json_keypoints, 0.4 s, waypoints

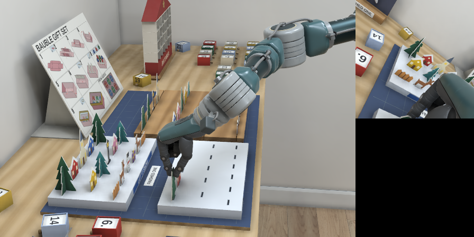R 631 225 98, 11 -4 -99, 97 -22 12, 0, tips 16 39 124, 18 50 125, 6 45 63, -10 43 56, -22 41 51. Base. Camera 498 1237 654, 11 -91 -39, -99 -11 -2
{"arm": {"points": [617.6, 230.0, 217.3, 621.0, 227.0, 96.9, 640.4, 222.7, 99.3], "thumb": [16.1, 38.7, 124.0], "index": [17.6, 50.4, 125.3], "middle": [6.4, 44.9, 62.8], "ring": [-10.1, 42.7, 56.0], "little": [-21.8, 41.4, 50.7]}, "base": [0.0, 0.0, 0.000]}

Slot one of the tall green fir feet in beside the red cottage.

{"arm": {"points": [617.4, 230.0, 209.1, 620.6, 227.1, 88.7, 640.2, 222.7, 91.0], "thumb": [18.4, 49.6, 120.2], "index": [18.3, 40.8, 121.9], "ring": [-10.6, 42.2, 56.4], "little": [-21.4, 41.4, 50.7]}}
